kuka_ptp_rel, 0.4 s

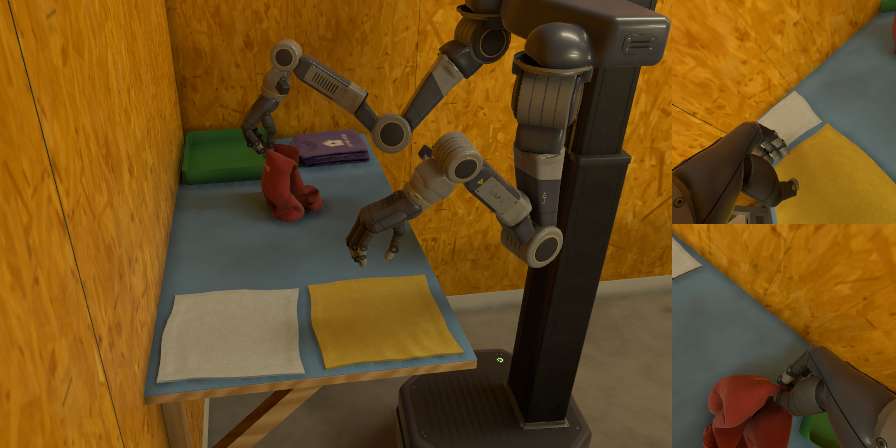R joints -12 50 21 75 -12 -99 -15, 593 -197 959, -24 -2 -97, 97 9 -24, 0, tips 15 38 125, 22 51 126, 5 50 126, -13 47 122, -28 49 109. L joints 63 -2 -41 135 14 -93 -17, 378 260 944, 9 0 -100, -100 0 -9, 35, tips 15 -22 124, 21 -72 126, 4 -72 126, -13 -72 121, -28 -74 109. Torso joints 600. Base. Camera 505 1215 1564, -5 -86 -50, -100 6 -1

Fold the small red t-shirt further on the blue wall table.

R: PTP_REL {A1 1.41, A2 2.70, A3 -0.35, A4 -10.58, A5 -0.44, A6 5.19, A7 1.14}
L: GRIP(35.4)
